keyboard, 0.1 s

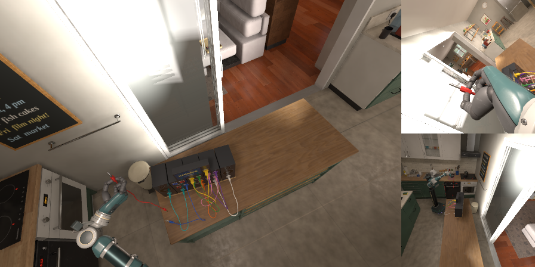R -457 685 244, -24 -5 97, 97 0 24, 2, tips 20 34 106, 20 57 108, 6 45 63, -10 43 56, -22 42 51. Base. Camera 2213, -12 84 53, 99 14 0

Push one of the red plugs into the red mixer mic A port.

> x2
